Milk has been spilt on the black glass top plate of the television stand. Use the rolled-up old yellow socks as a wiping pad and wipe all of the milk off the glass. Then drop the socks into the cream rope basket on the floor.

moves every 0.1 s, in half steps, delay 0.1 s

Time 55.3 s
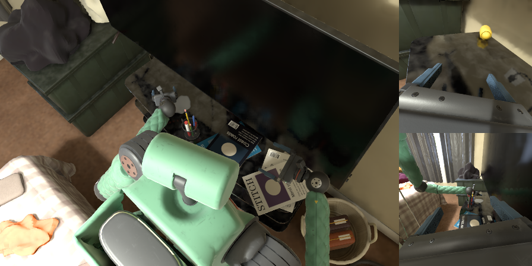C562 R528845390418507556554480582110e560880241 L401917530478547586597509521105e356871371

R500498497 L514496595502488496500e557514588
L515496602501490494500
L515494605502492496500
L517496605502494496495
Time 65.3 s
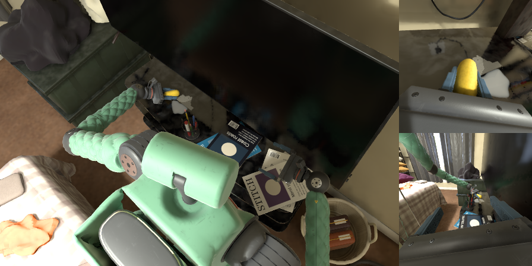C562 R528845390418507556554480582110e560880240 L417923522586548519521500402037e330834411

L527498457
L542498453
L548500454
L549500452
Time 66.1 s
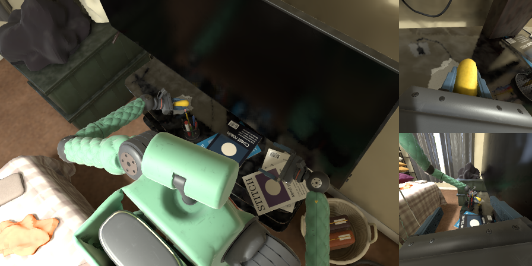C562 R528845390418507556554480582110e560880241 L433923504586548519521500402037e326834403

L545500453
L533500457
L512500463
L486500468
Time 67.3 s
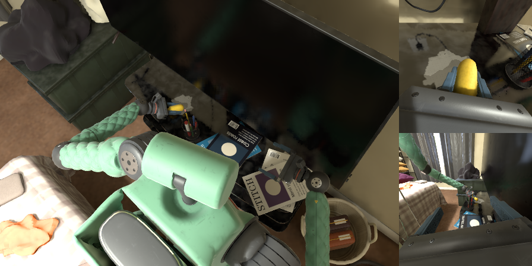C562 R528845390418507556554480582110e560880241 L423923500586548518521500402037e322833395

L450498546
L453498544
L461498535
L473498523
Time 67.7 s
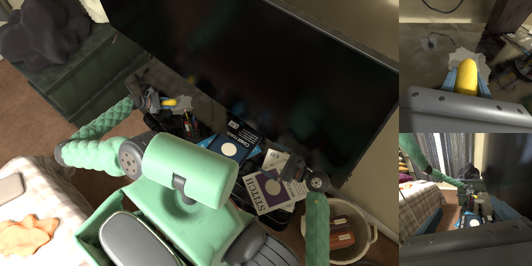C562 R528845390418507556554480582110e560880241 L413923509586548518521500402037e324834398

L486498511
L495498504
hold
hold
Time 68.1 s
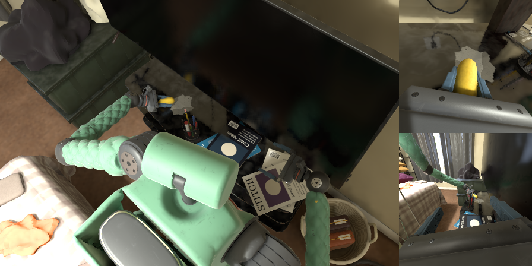C562 R528845390418507556554480582110e560880241 L411923511586548518521500402037e324834399

hold
Le512520489
Le517534479
L500498500500498500500e520538477
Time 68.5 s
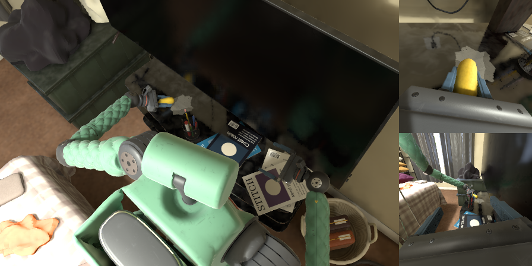C562 R528845390418507556554480582110e560880241 L411923512586548518521500402037e325835399

L505486496e509520483
L510468493
L516440488501500502500
L524420482501502502500
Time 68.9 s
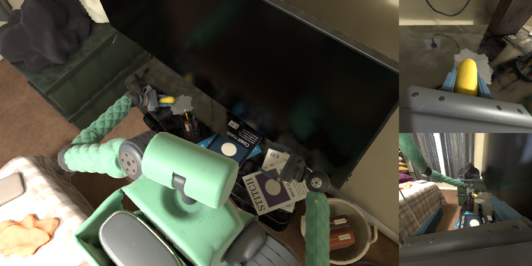C562 R528845390418507556554480582110e560880241 L412917511585549519522500402037e324836394

L536408475501502502500
L543400470502502503500
L549402465e461434505
L554406462503500500500e464434510
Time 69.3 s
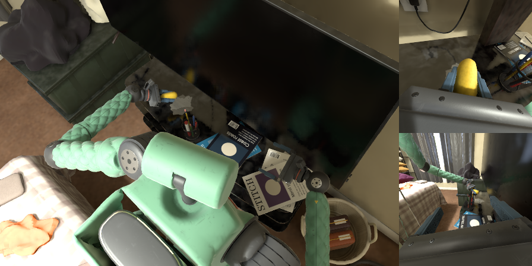C562 R528845390418507556554480582110e560880240 L419900506584550519521501402037e317827394

L558412458503500500500e470438510
L564414451
L567422446502502499500
L572430440
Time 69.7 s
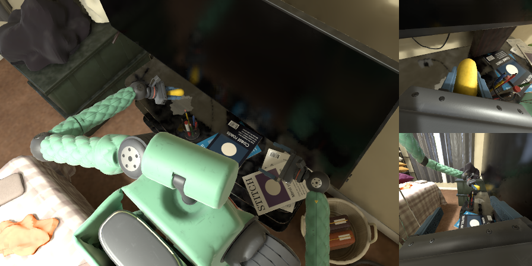C562 R528845390418507556554480582110e560880241 L432883497584551519521503402037e310812396

L575440437502504499500
L579448429500504497500
L581462425499506496500e501476532
L582474422500506493500e508484537
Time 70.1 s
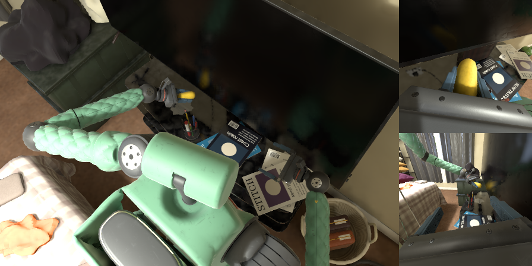C562 R528845390418507556554480582110e560880241 L450871481585549517518503402037e307799403

L582484417500508493500e515484549
L581494415498510494500e519484558
L578504418498510494500
L578512415497510492500
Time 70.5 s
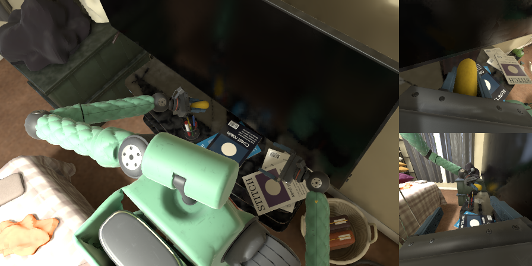C562 R528845390418507556554480582110e560880241 L465870466588546512513501401037e310795412

L569516419498510494500
L557516433498510497500
L551518438498510497500
L544516449498508497500
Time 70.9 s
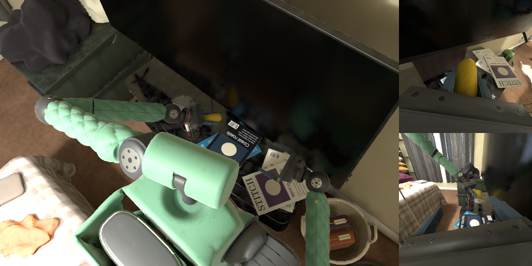C562 R528845390418507556554480582110e560880241 L479874451590543506507499400037e317793427

L536514455498506497500
L529510463499506498500
L529512463499506498500
L532512463499506498500
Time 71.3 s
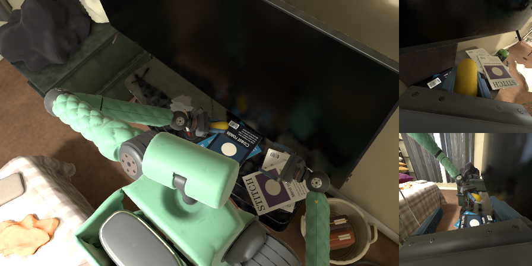C562 R528845390418507556554480582110e560880241 L487877442591540501502498400037e326795438

L532512463499506498500
L531512461500506500500
L531514459500506500500
L534514459500506500500
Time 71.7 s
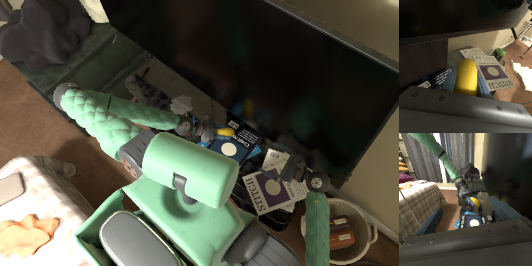C562 R528845390418507556554480582110e560880241 L492880435592540497498497400037e331797443

L538518454499506498500
L541518451499508498500
L544522446499508498500
L548524441500508500500
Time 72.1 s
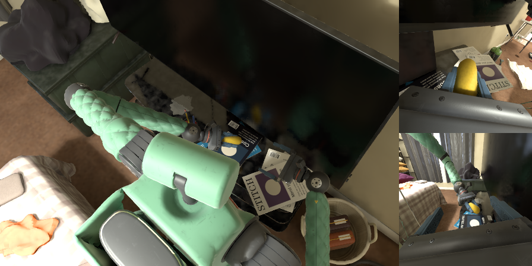C562 R528845390418507556554480582110e560880241 L500885426592539492493496400037e339804448

L555528433500508500500
L561528428500510500500
L566532422501510502500
L569532419501510502500
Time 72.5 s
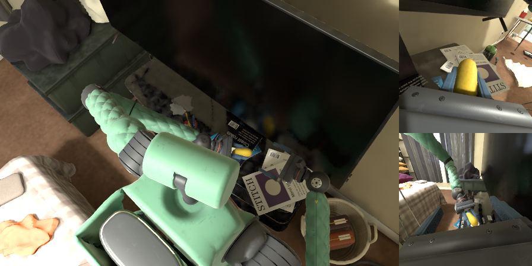C562 R528845390418507556554480582110e560880241 L514892410591538486487497401037e356818454

L574532419502510503500
L572530420502508503500
L575530420504506502500
L576528419504506502500
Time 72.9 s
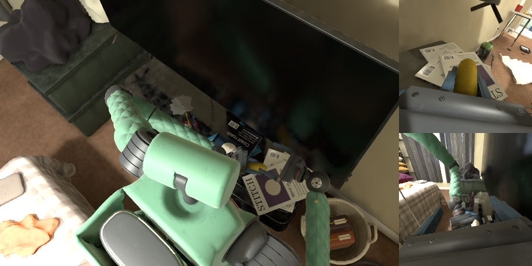C562 R528845390418507556554480582110e560880241 L529899393590540482481498402037e378831458

L577526423505506504500
L579524425505504504500
L580524424505502504500
L581524425505500504500
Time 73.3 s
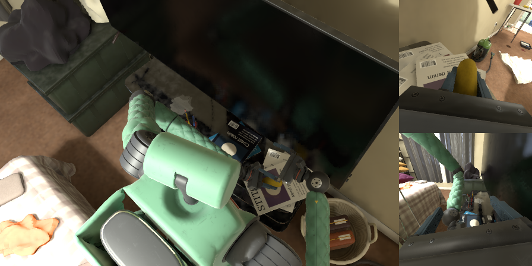C562 R528845390418507556554480582110e560880241 L546905377588542480478501402037e401842458

L584524428505500504500
L585526427504498505500
L586526432504496505500e616544464
L586526434505494504500e611542458
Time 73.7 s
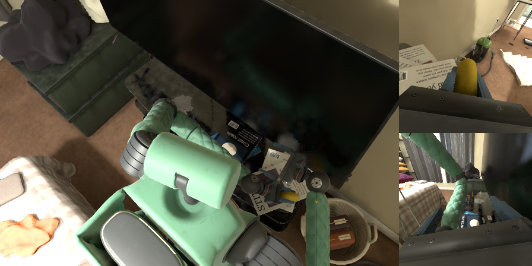C562 R528845390418507556554480582110e560880241 L561910364588545482479503402037e418851453

L587528439505494504500e605542450
L586530442502492503500e599542442
L589532445502490503500
L587534446502490503500
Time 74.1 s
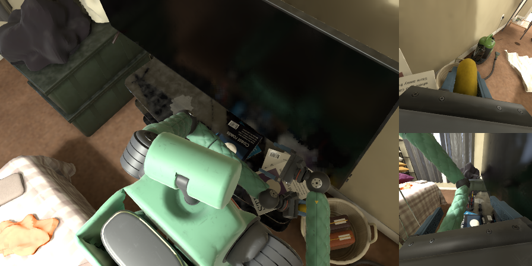C562 R528845390418507556554480582110e560880240 L580917351587547488483505402037e440860442

L587538449501490502500
L588544450500488503500e581536418
L586546457500488503500e573534414
L585550460500488503500e564536403
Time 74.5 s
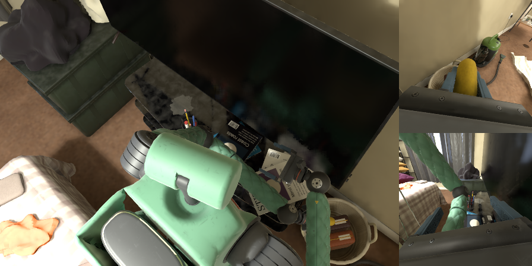C562 R528845390418507556554480582110e560880240 L599926341587549495491506401037e457869426

L582558462498488504500e560530401
L582562465496490505500e568520405
L581566468496492505500e574510409
L576566475495492506500e574502416
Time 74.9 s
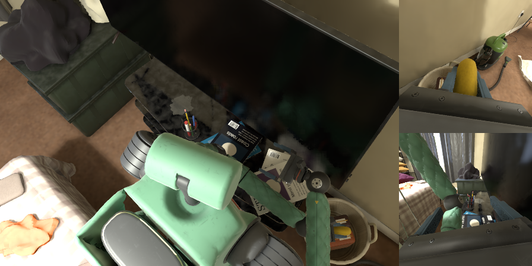C562 R528845390418507556554480582110e560880241 L617939333586552501499504400037e471875405

L570566477494494509500e575494420
L557556482497498510500e567488433
L540542487498498507500e554486452
L525526493496500505500e539488468
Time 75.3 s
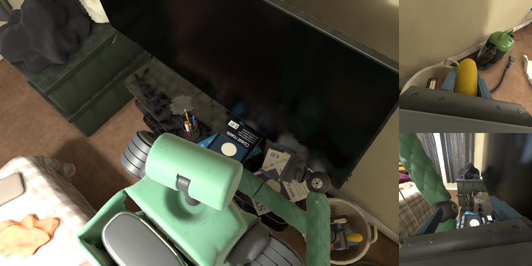C562 R528845390418507556554480582110e560880241 L632953328582557502502501400037e485874389

L510510497e521492484
Le511496494
hold
hold
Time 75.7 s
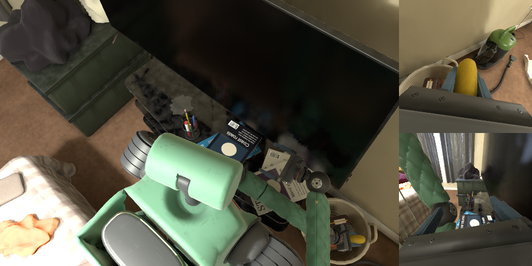C562 R528845390418507556554480582110e559880241 L634955327581558501502500400037e490873385

L498496501500500500540
L498498501500500500540
L497498500500500500540
L499496498
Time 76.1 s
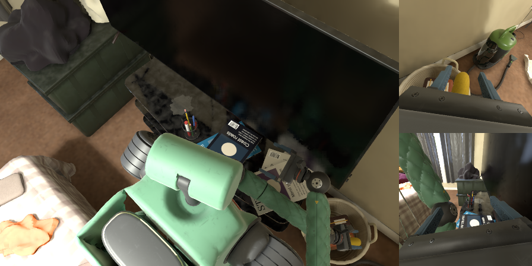C562 R528845390418507556554480582110e560880241 L634955327581558501502500400077e490873385

hold
hold
hold
hold
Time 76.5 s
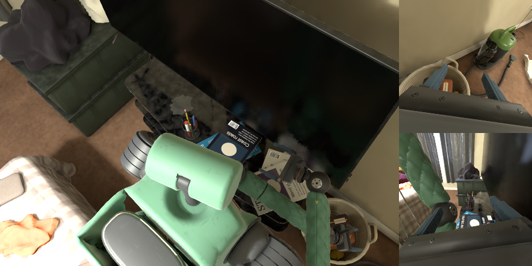C562 R528845390418507556554480582110e560880241 L634955327581558501502500400080e490873385

L496492501
L492476503502500499500
L484456505
L464438512502502496500e468500554
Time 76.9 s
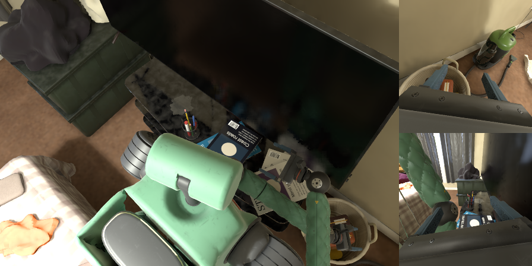C562 R528845390418507556554480582110e560880241 L633952328581558502502500400080e489873387

L441432522504504492500e447502573
L431436528504504489500e435506573
L431448525504504489500e435506560
L443464521504504492500
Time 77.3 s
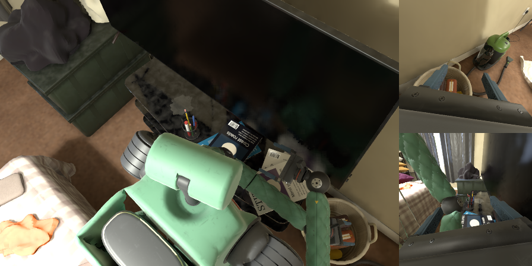C562 R528845390418507556554480582110e560880241 L621940332584554501500502400080e479874400

L464478515504502495500
L482488509
hold
hold
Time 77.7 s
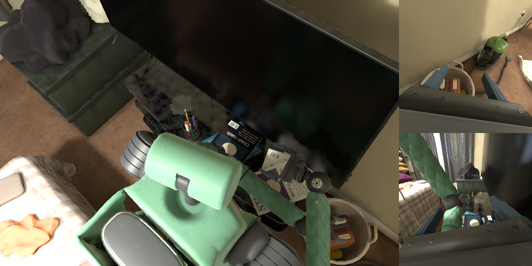C562 R528845390418507556554480582110e560880241 L615936335586551501498505400080e471874407

hold
hold
L497498500
hold
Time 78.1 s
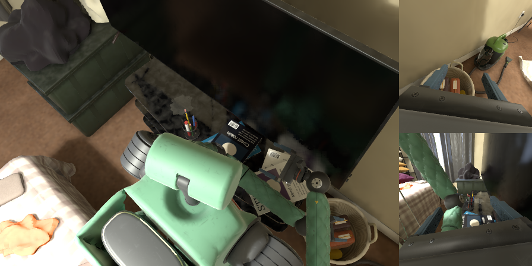C562 R528845390418507556554480582110e560880241 L615936335586551501498504400080e470874407

L497498500
hold
hold
hold
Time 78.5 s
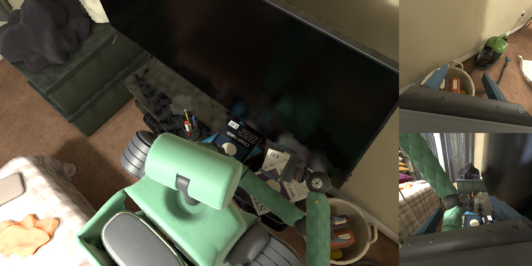C562 R528845390418507556554480582110e560880241 L615936335586551501498504400080e470875407

hold
hold
hold
hold
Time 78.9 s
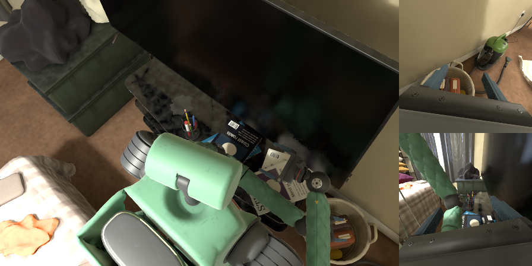C562 R528845390418507556554480582110e560880241 L615936335586551501498504400080e470875407

hold
hold
hold
hold
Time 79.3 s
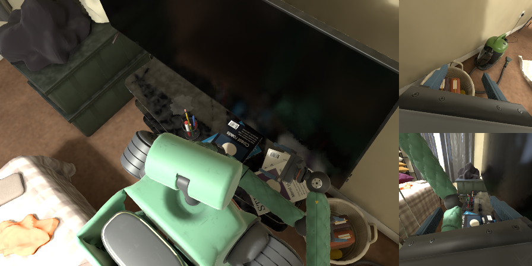C562 R528845390418507556554480582110e560880241 L615936335586551501498504400080e470875407

hold
hold
hold
hold
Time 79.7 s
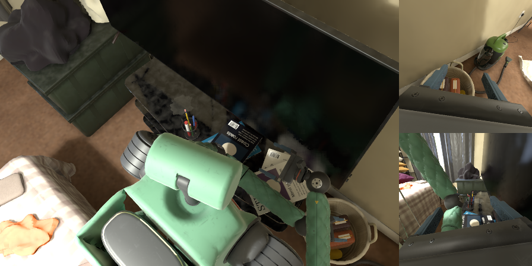C562 R528845390418507556554480582110e560880241 L615936335586551501498504400080e470875407

done
